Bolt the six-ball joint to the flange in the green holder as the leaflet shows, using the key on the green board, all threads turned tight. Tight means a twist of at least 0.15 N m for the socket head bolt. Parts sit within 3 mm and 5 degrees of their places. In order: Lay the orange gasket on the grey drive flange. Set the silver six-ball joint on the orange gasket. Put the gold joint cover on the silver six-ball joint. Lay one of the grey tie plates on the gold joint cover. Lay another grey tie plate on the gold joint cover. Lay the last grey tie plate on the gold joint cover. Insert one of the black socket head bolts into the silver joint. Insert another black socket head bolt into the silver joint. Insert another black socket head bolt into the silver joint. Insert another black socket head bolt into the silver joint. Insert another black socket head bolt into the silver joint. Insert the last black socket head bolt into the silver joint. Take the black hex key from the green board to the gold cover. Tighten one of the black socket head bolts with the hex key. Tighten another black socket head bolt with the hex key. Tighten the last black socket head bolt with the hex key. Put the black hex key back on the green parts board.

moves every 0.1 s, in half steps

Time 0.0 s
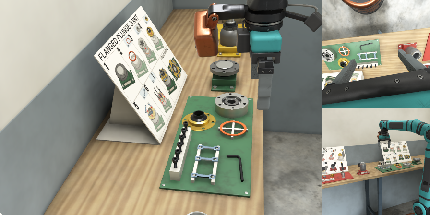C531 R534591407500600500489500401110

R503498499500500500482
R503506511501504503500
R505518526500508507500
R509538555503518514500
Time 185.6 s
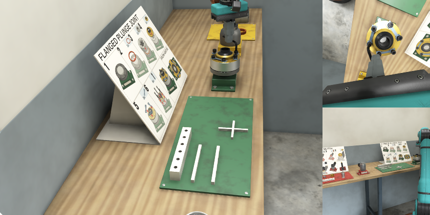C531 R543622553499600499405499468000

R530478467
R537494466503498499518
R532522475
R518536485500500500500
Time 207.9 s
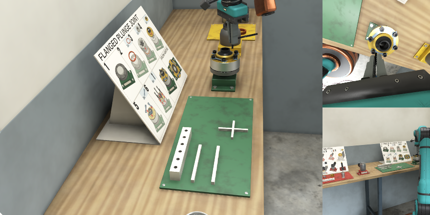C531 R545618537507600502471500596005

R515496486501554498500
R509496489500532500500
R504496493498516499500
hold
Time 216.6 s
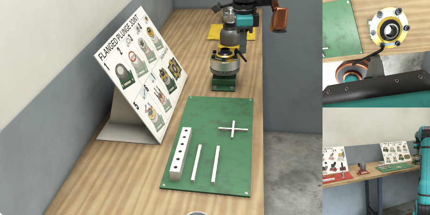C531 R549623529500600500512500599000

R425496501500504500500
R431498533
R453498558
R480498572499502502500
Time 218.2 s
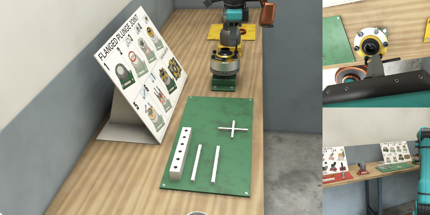C531 R545623544498600500515501599000

R498490496
R486484492502500497500
R488474488503500507500
R497470482505502519500
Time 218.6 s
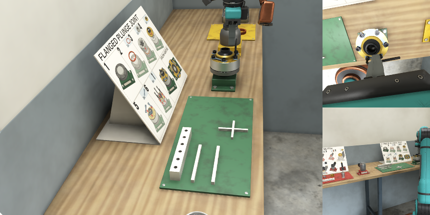C531 R544621544497600500515500599000

R515476476507504539500
R530482467511506556518
R537494462512506568500
R538502460514508574500
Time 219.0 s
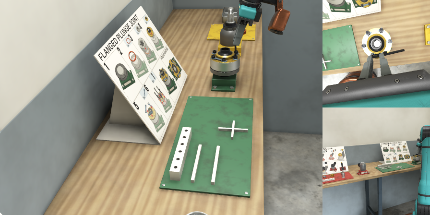C531 R547619539468595506517500598018

R533514464514508574500
R529522471514508569500
R523528481514508558500
R513528489511506544500
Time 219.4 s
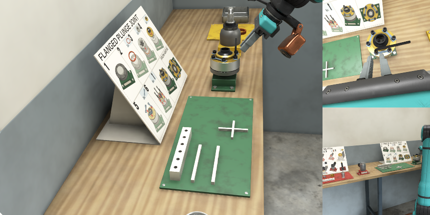C531 R551623535437576513521500598018

R489526498
R469520505
R467512504
R480504502
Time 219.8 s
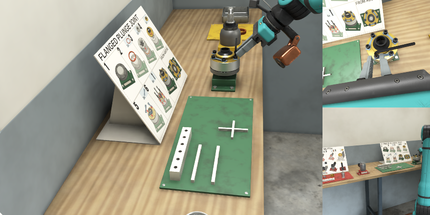C531 R547626535432571515522500598018

hold
R501496498
hold
hold
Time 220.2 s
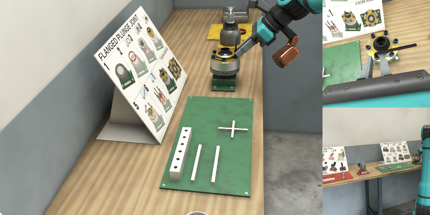C531 R547626536432571515522500597018

R501496498502500501482
hold
hold
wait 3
R502486497
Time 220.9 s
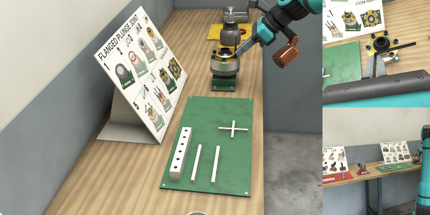C531 R547626536431571516522500597005

R503474495500498500500
R500466481499488495500
R498468461497472486500
R494484433498448476500
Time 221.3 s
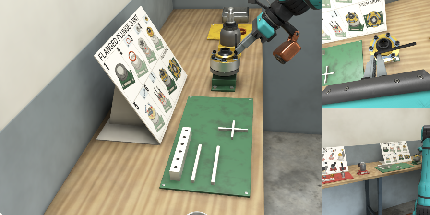C531 R547623534432572514519500598005

R491502410500428465500
R490518396503416460500
R494524391506410455500
R495526392513406456500
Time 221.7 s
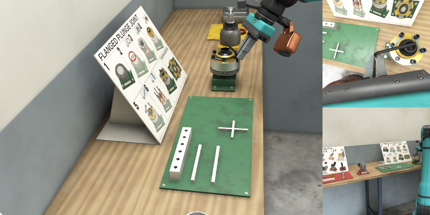C531 R545624519448585489476499597005

R497528393517406457500
R497526397524406461500
R496526399529406464500
R494526403533406469500
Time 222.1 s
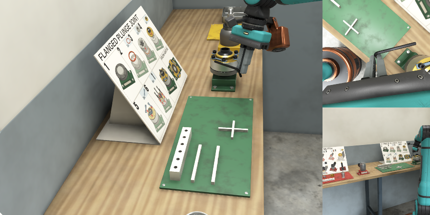C531 R545628505474595480436499577005

R493524404535406472500
R490524408540408477500
R488522411543408484500
R484522411544408489500
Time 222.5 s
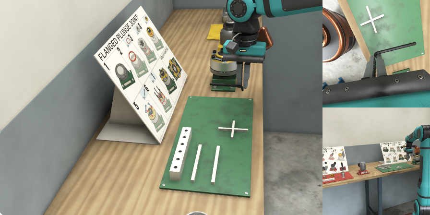C531 R543633488499600495404500529005

R481520411544408496500
R478520412546408502500
R477520411544408508500
R473520409545408515500
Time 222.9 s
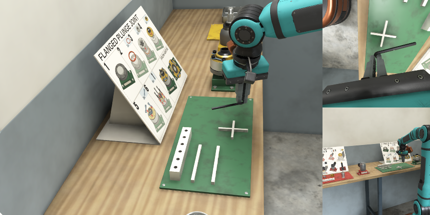C531 R540637474496598520402501478005

R470520407541408520500
R468518406538408526500
R467518403535408531500
R467518400530408535500
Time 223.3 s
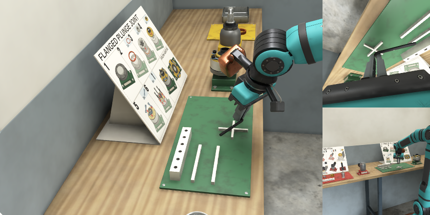C531 R534641460471590533426501433005

R468520399527410537500
R473522413519422535500
R479522431512436531500
R484522446507448527500
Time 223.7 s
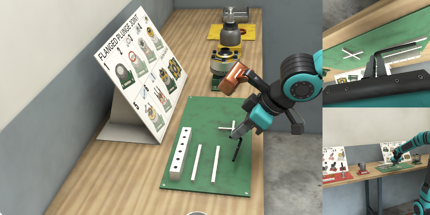C531 R530644445443578524463501407005

R486522457504456524500
R490526466504462521500
R493528477501470517500
R497532489502480513500
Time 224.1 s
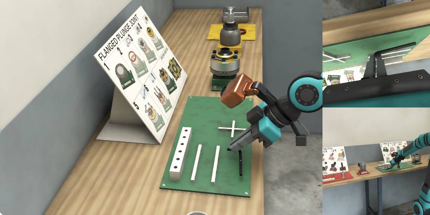C531 R528649439430570511485500401005

R500528496
R503520499
R503510499500498500500
hold
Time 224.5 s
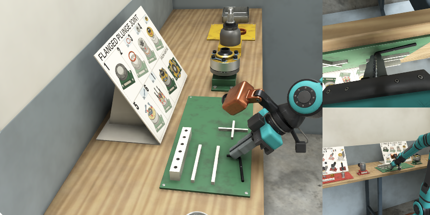C531 R528653438427568508489500401005

hold
R500498500
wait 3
R500498500
hold
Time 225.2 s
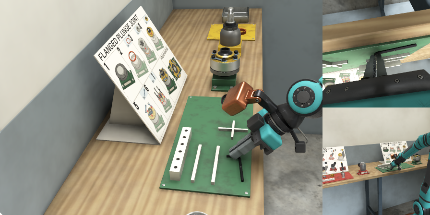C531 R527653438428569508490500401005

hold
R502498501500500500510
hold
hold
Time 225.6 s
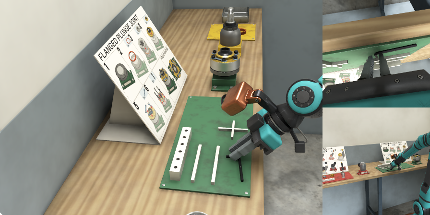C531 R527653438428569508490500401015

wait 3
R500486500
R503472499
R514444497500500496500
R531420495499500490500
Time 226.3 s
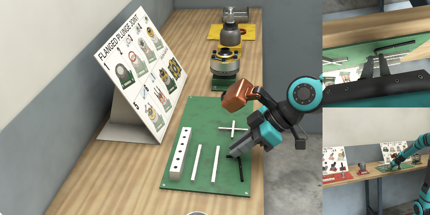C531 R527651438428569508490500401015

R553398494499500483500
R571388494497500477540
R579390494498500476540
R576398494497500477540
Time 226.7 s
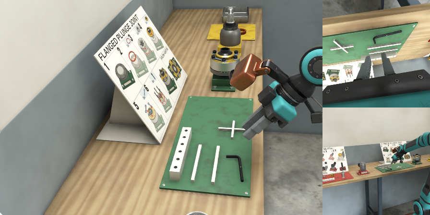C531 R537634437435576506490500400038

R564416494497500482521
R547436496497500486500
R530462497
R515480498500500496500
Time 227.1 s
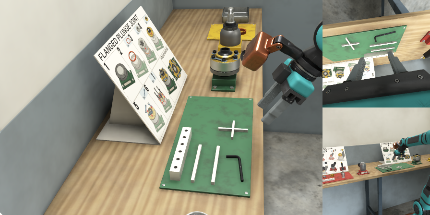C531 R545622437442581505490499401059

hold
hold
hold
hold
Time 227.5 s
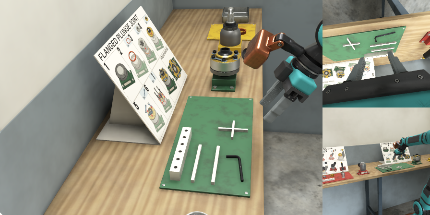C531 R546622437443582506490500401059

hold
hold
hold
hold
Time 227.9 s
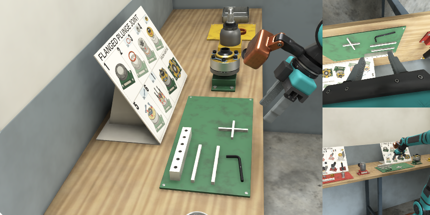C531 R546622437443582506490500401059

hold
hold
hold
hold
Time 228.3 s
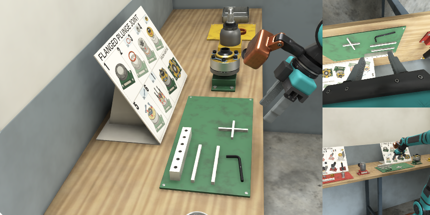C531 R546622437443582506490500401059

done
